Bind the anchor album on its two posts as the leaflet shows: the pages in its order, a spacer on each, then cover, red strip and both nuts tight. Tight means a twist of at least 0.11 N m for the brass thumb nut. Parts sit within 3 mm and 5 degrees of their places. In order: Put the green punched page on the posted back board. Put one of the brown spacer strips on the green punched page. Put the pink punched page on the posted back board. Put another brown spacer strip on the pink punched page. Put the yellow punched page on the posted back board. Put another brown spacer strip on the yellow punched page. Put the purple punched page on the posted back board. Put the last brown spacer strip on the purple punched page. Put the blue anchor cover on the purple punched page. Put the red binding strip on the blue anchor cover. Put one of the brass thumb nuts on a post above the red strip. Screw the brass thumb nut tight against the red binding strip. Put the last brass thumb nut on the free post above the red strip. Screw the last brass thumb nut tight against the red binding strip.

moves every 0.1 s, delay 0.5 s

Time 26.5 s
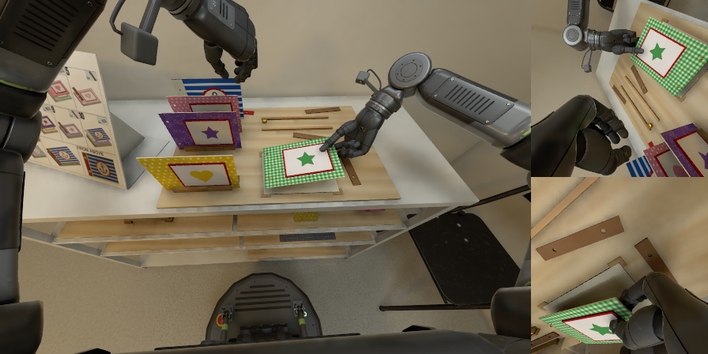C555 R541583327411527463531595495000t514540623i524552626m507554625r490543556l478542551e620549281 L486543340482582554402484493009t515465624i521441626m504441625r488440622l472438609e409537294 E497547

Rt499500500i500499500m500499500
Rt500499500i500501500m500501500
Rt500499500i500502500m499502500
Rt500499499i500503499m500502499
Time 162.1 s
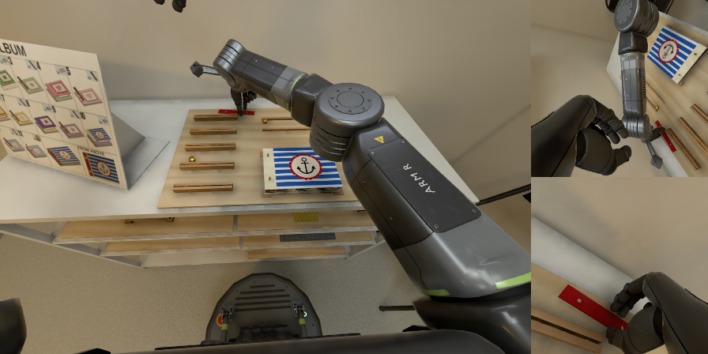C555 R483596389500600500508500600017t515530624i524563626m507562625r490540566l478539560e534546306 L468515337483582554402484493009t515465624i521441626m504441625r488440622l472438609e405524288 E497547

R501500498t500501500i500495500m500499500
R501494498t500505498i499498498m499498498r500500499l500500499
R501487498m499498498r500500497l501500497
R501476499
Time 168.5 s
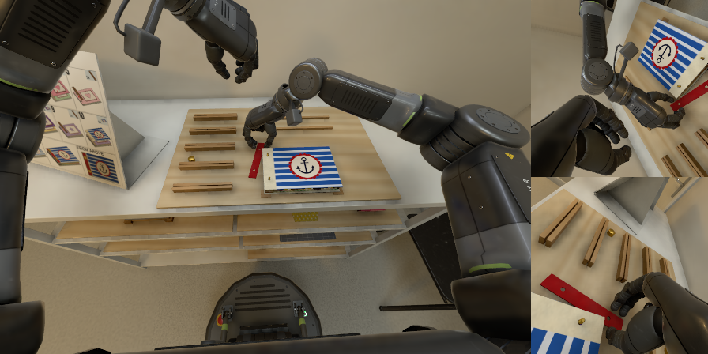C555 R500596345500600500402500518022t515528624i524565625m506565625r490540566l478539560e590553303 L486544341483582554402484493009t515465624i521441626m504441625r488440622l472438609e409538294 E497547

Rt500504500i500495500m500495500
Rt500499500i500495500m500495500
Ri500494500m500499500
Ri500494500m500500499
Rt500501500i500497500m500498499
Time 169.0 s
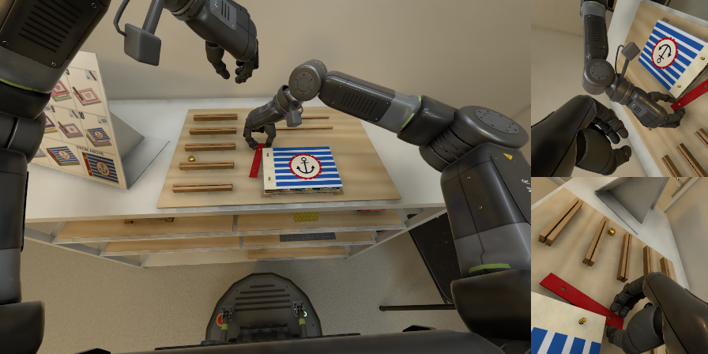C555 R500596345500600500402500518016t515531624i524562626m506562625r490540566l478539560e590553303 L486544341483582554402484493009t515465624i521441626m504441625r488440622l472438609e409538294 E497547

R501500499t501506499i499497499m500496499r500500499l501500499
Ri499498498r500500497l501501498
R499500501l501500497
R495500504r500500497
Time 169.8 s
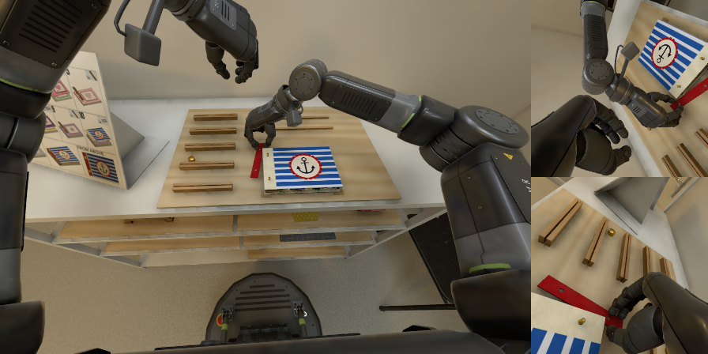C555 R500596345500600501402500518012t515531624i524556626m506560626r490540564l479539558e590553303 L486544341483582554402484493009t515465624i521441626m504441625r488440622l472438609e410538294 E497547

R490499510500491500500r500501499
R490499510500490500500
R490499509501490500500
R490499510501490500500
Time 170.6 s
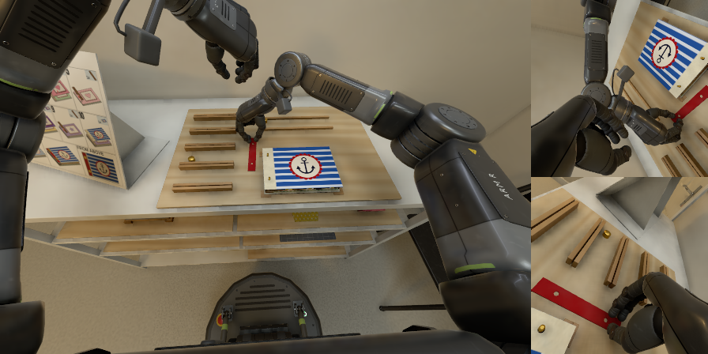C555 R493596353500600500400500505007t515534624i523554624m506557625r490541561l478540555e578554307 L486544341483582554402484493009t515465624i521441626m504441625r488440622l472438609e410538294 E497547

Rm500506501r500500502
Rr500500502l500500502
hold
Rr500499501
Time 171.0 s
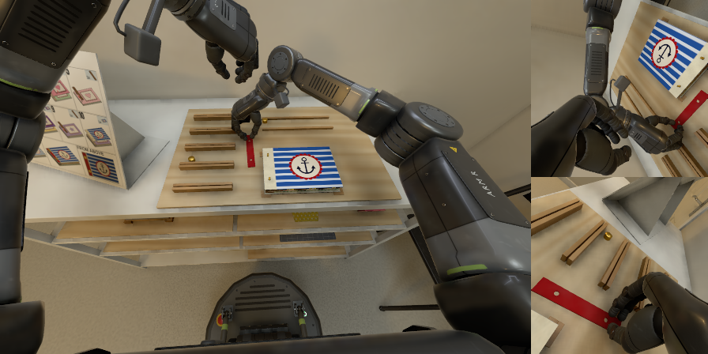C555 R490596355500600500400500495008t515534624i523556625m506558625r490541562l478540556e571555308 L486544341483582554402484493009t515465624i521441626m504441625r488440622l472438609e410538294 E497547

R500494499r500499501
R500485498
R500481491t500501500i500499500m500499500
R501485481e512491498
R502490474
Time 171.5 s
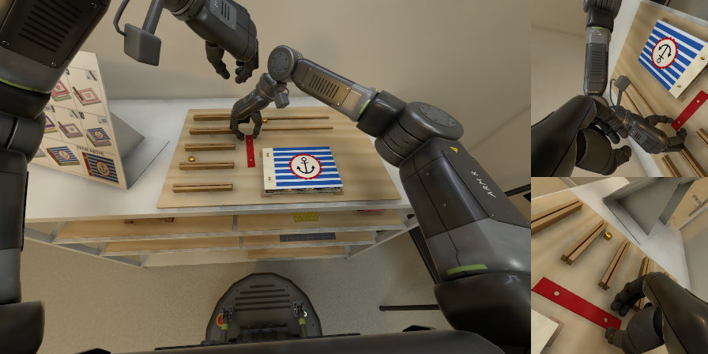C555 R490596355500600500400500496022t515528625i523566626m506565626r490541565l478539560e571555308 L486544341483582554402484493009t515465624i521441626m504441625r488440622l472438609e410538294 E497547

R502493472
R501496478
R500498488
hold
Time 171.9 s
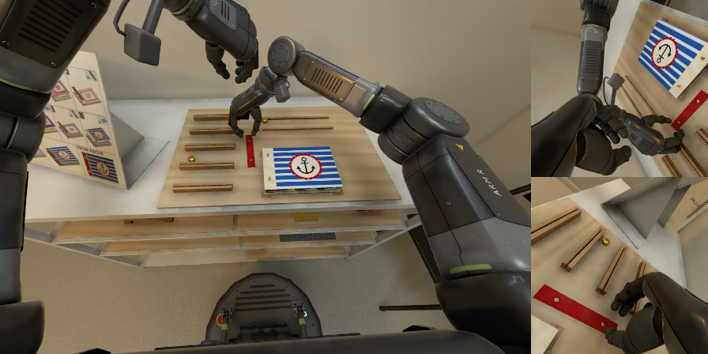C555 R490591353500600500400500496022t515528625i523565626m506565626r490540566l478539560e572553308 L486544341483582554402484493009t515465624i521441626m504441625r488440622l472438609e410538294 E497547

hold
hold
R504505498500497500500
R507512496500494500500
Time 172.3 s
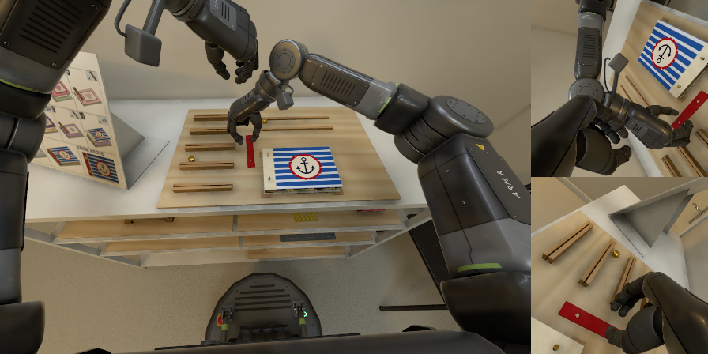C555 R490589344500600500400500496021t515529625i523565626m506565626r490540566l478539560e578551307 L486544341483582554402484493009t515465624i521441626m504441625r488440622l472438609e409538294 E497547

R507515497500495500500
R504512498500497500500
R502510498
R501508498
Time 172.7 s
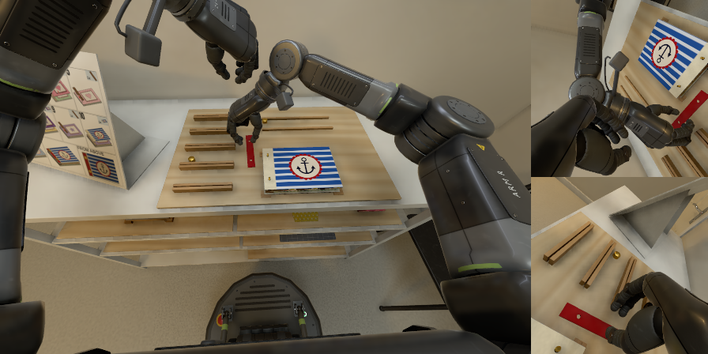C555 R490589344500600500400500495021t515529625i523565626m506565626r490540566l478539560e579551307 L486544341483582554402484493009t515465624i521441626m504441625r488440622l472438609e410538294 E497547

R500504499
hold
R500502499
hold
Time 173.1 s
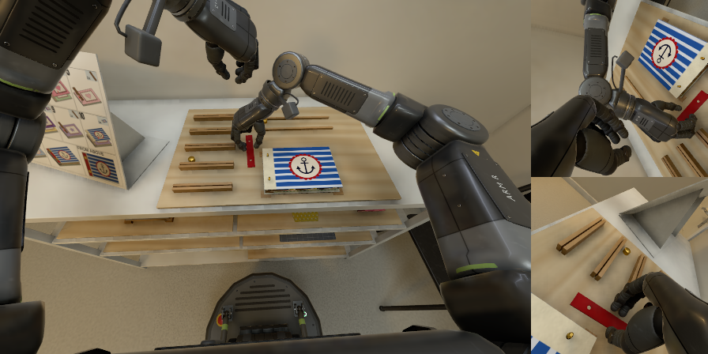C555 R493595343500600500401500489021t515529625i523565626m506565626r490540566l478539560e580555306 L486544341483582554402484493009t515465624i521441626m504441625r488440622l472438609e409538294 E497547

Rt499506500i500494500m500494500
hold
Ri500494500m500494500
Rt500508499i500494500m500494500
Rt500509499i500494500m500494500
Ri500493500m500499500
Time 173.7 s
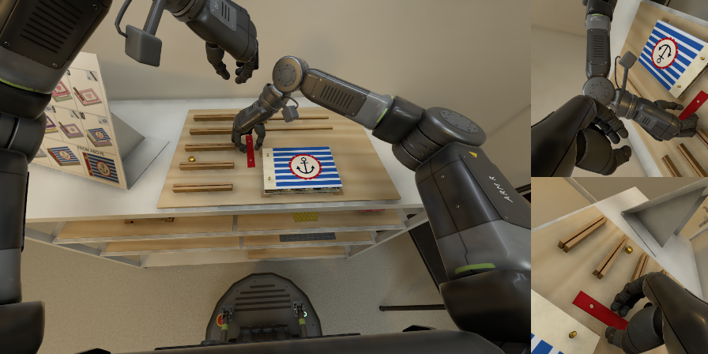C555 R493596343500600500401500489021t516529625i523565626m506565626r490540566l478539560e580556306 L486544341483582554402484493009t515465624i521441626m504441625r488440622l472438609e409538294 E497547

Rt500504499m500498499
Rt500507497i499497498m500497498r500500499l500500499
R501500499r500500497l501500497
R501496499t500507498
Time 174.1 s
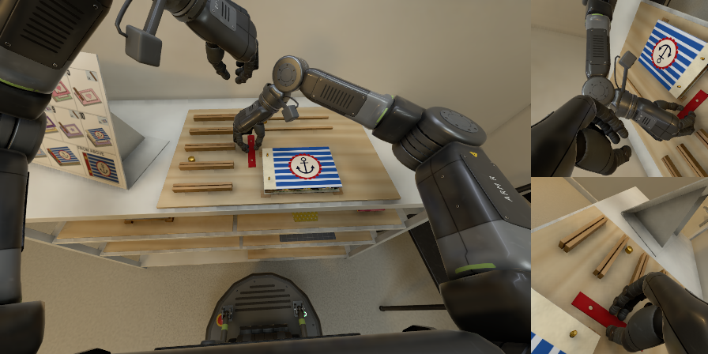C555 R493596343500600500401500489012t515531625i524558626m506558626r490540566l478539560e580556307 L486544341483582554402484493009t515465624i521441626m504441625r488440622l472438609e409538294 E497547

R501491499r500500497
R500487499r500501498l500501498
R500484498e499490501
R499484498e499489501
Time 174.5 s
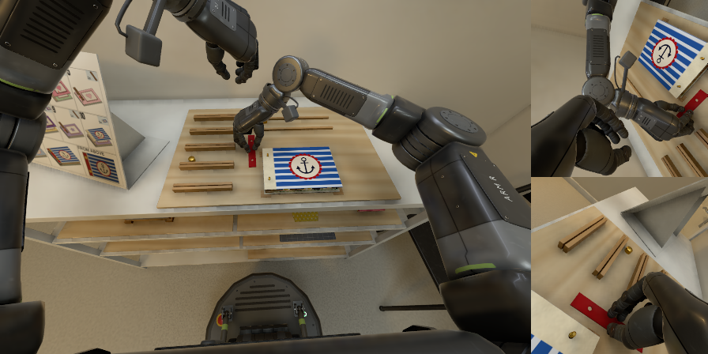C555 R493596343500600500401500489006t515534625i524554626m507556626r490540565l478539559e580556306 L486544341483582554402484493009t515465624i521441626m504441625r488440622l472438609e409538294 E497547

R500489499
hold
hold
hold
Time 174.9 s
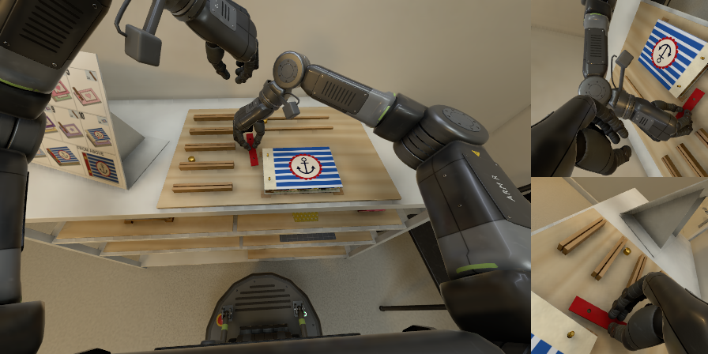C555 R493594343500600500401500489004t515535625i523552624m507558626r490540562l479539557e580555306 L486544341483582554402484493009t515465624i521441626m504441625r488440622l472438609e409538294 E497547

R502493495
R504487491
R507484488
R510487486500501500500
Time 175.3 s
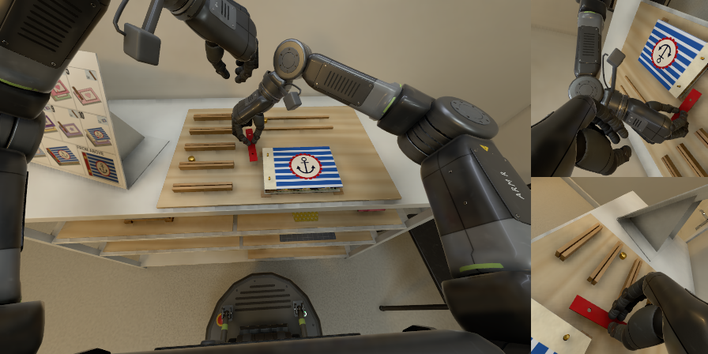C555 R493589343500600500401500489004t515536625i523552624m507558626r490541562l479540556e580551306 L486543341483582554402484493009t515465624i521441626m504441625r488440622l472438609e410538294 E497547

R511491484500502501500
R512496483500503501500
R512499481500504500500
R511500481500504500500
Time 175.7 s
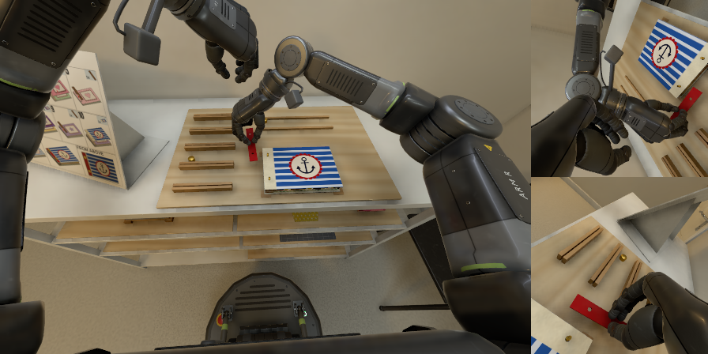C555 R493587341500600500401500489004t515536625i523552624m507558626r490541562l479540556e581550306 L486543340483582554402484493009t515465624i521441626m504441625r488440622l472438609e410538294 E497547

R511499481500503501500
R511500480500503501500r500500499l500500499
R511499480500503501500t500499501i501501501m500499501r500499505l500499504e519497490
R510500482500503500500t500502501i501499501m500497501r500499505
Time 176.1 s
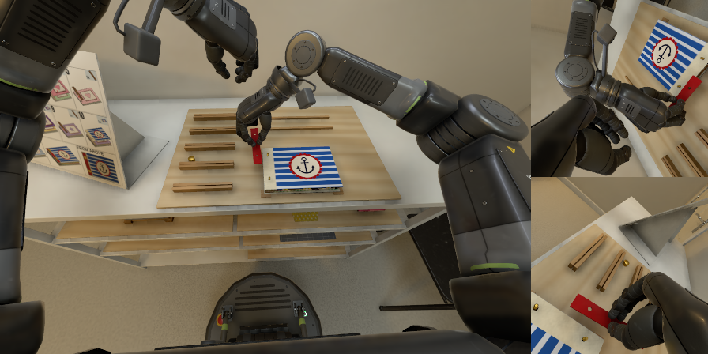C555 R498584334499600500400499492004t515536625i523552624m507558626r490541562l479540556e590549303 L486543341483582554402484493009t515465624i521441626m504441625r488440622l472438609e409538294 E497547

R508502486500503500500i501498501
R505505491t500501500i500499500m500499500
R502504496t500505498i499497499m499497499r500500498l501500499
Ri499497499r500500497l501500497
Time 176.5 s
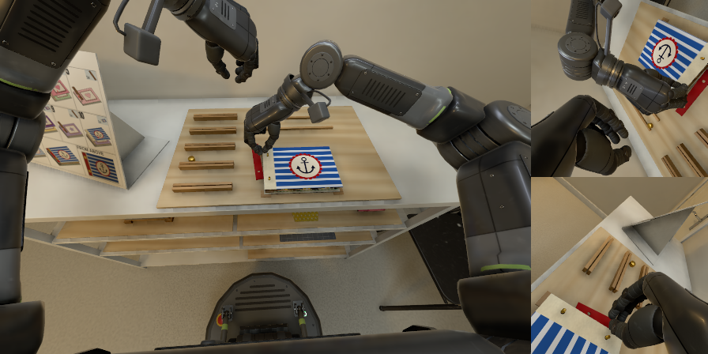C555 R502584328498600501400499497000t515540624i523552624m507553624r490541561l479540556e596550300 L486543341483582554402484493009t515465624i521441626m504441625r488440622l472438609e409538294 E497547

Rt500505498
R500499499r500500497
Rr500501498l500501498
R498499505500499500500t500504499i500499499m500499499l500501499
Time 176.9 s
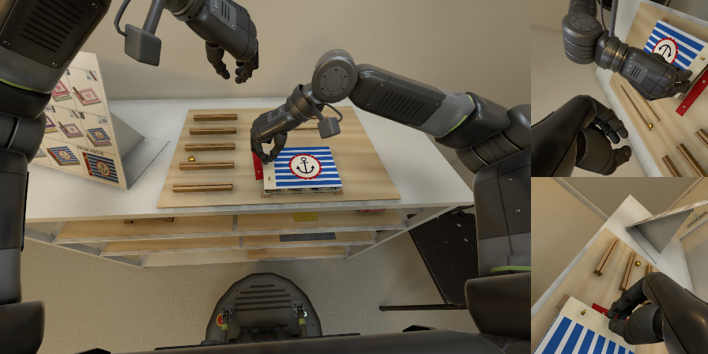C555 R505585322498600501400498501000t515541625i524551626m507551626r490540566l478539560e601549297 L486544341483582554402484493009t515465624i521441626m504441625r488440622l472438609e409538294 E497547

R493499517500497500500t501500500i500502500m501502500r500500501l500500501
R488499526500495499500t500496500i501506500m501506500r500500502
R486500530500494499500t500492500i501509500m500510500r500500504l500500503
R485499530500494499500t500495500i500506500m500506500r500500502l500500502
R485499530500493499500t500492500i499509500m500508500r500500502l500500502
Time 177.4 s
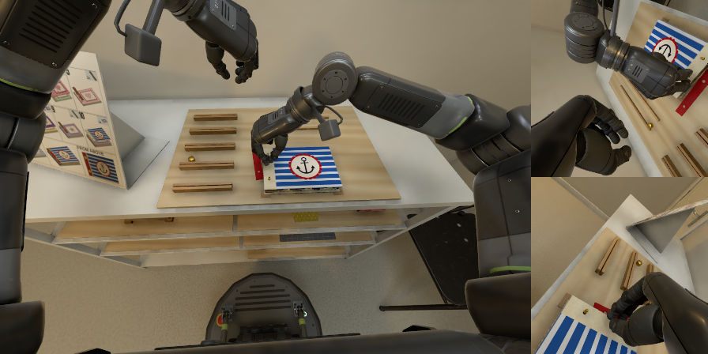C555 R506586322498600501400498501000t515541624i524550625m506550625r490540562l479539556e601550297 L486544341483582554402484493009t515465624i521441626m504441625r488440622l472438609e409538294 E497547

R488503527501494499500t500496500i499504500m500503500
R491510521501496500500t500493500i500506500m500506500e479503507
R495515513501498500500
R499517505
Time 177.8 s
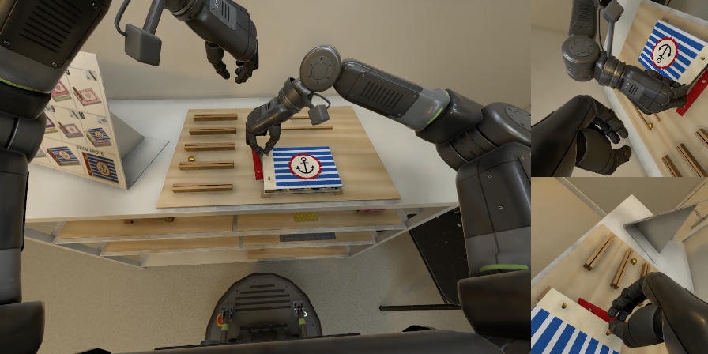C555 R502586331499600500400499495002t515538624i524555625m507556625r491540564l479539557e594551301 L486544341482582554402484493009t515465624i521441626m504441625r488440622l472438609e409538294 E497547

R500517500i500501500
R501514499500500500500
R500510499
hold
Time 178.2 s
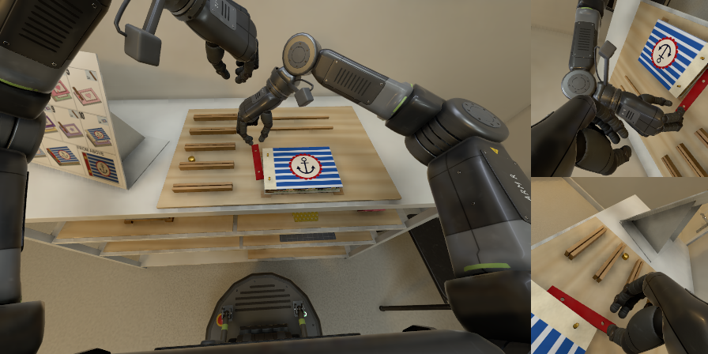C555 R497588343500600500401500486016t515531624i524563625m506562625r491540566l479539559e583552306 L486544341483582554402484493009t515465624i521441626m504441625r488440622l472438609e410538294 E497547

R500500499
hold
Rt500504500i500496500m500495500
hold
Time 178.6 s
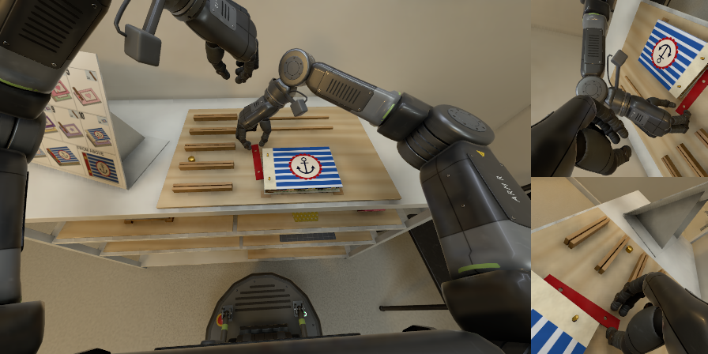C555 R496595344500600500401500486022t515528624i524565625m506565625r491540566l479539559e581555306 L486544341483582554402484493009t515465624i521441626m504441625r488440622l472438609e409538294 E497547

Rt500504500i500495500m500495500
Rt500503500i500495500m500495500
Rt500503500i500495500m500495500
Rt500499500i500495500m500497500
Ri500495500m500500499
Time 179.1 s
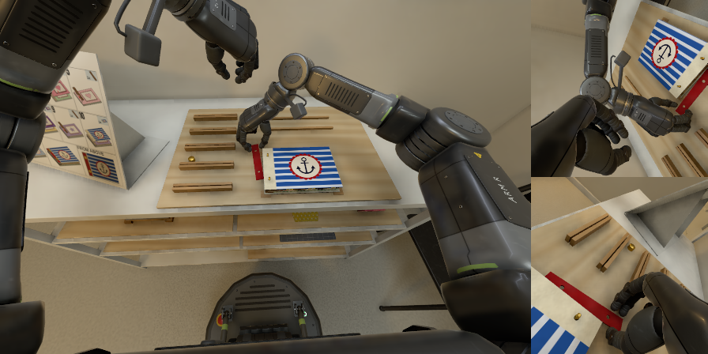C555 R496596344500600500401500486021t515528624i524565625m506565625r491540566l479539559e581556306 L486544341483582554402484493009t515465624i521441626m504441625r488440622l472438609e409538294 E497547

Rt500502500i500499500m500497499
Rt500506499i499498499m500496499r500500499l500500499
Rr500500497l500500497
hold
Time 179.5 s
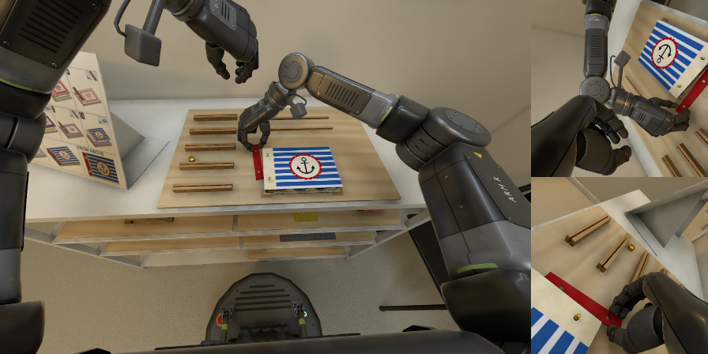C555 R496596344500600500401500486012t515532624i524558625m507560626r491540566l479539559e581556306 L486544341483582554402484493009t515465624i521441626m504441625r488440622l472438609e410538294 E497547

R500500500r500500497
R499500504r499501498l501501498
R498501509r499501498
R496501513
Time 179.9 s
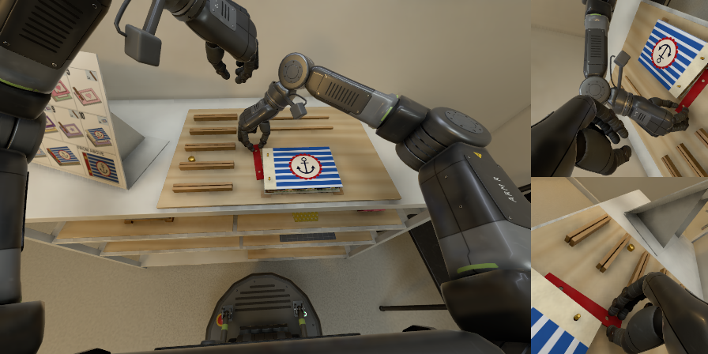C555 R496596344500600500401500486011t515531625i524556626m507559626r491540566l479539559e581556306 L486544341483582554402484493009t515465624i521441626m504441625r488440622l472438609e410538294 E497547

R495501515
R496501517501502500500
R497501519501504500500
R498501520501505500500
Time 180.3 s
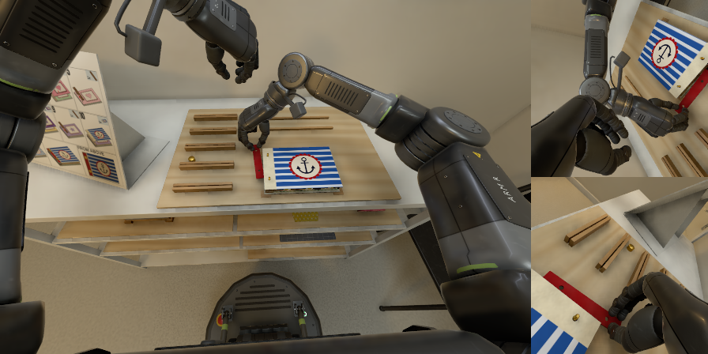C555 R496596345500600500401500486007t515535624i523556625m507558626r490541562l479539556e581556306 L486544341483582554402484493009t515465624i521441626m504441625r488440622l472438609e410538294 E497547

R497501520500504500500e485496502
R497500520500504500500
R497500519501505500500i500501500
R499500512t500501499i500503500m500501499r500500501l500500501
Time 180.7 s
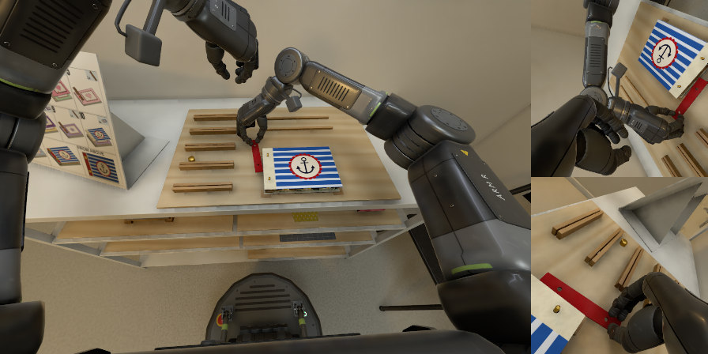C555 R494596351500600500401500486007t515534624i523555625m507557626r490541561l479540555e576556307 L486544341483582554402484493009t515465624i521441626m504441625r488440622l472438609e410538294 E497547

R500500505t500497500i500507501m500505500r500500502l500500502
Rt500495500i501510501m500508500l500500503
Rt500494501r500500502l500500502
Rt500494501i501507500r500500502l500500502
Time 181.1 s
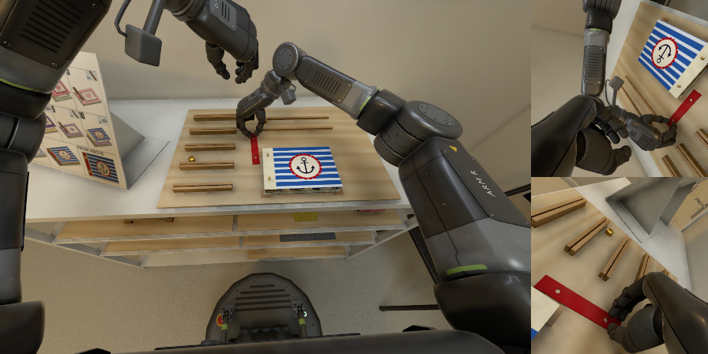C555 R493596359500600500400500493007t515534624i523554625m507557625r490541561l479540555e570554309 L486544341483582554402484493009t515465624i521441626m504441625r488440622l472438609e409538294 E497547

Ri500505500r500500502
Rt500496500i500504500l500499501
R501498499i500501500r500499501
R501490498i500499500r500499501
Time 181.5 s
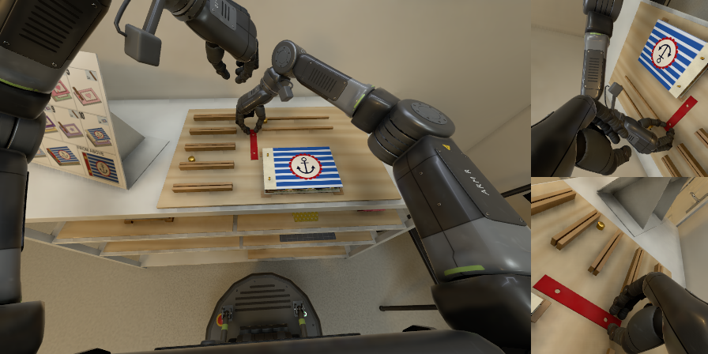C555 R493596363500600500400500496013t515532624i523559625m507561625r490541563l479540557e567554309 L486544341483582554402484493009t515465624i521441626m504441625r488440622l472438609e410538294 E497547

R501480495t500498501i500498500
R502478485t500501500
R503484476t500502500l501500501
R505490471
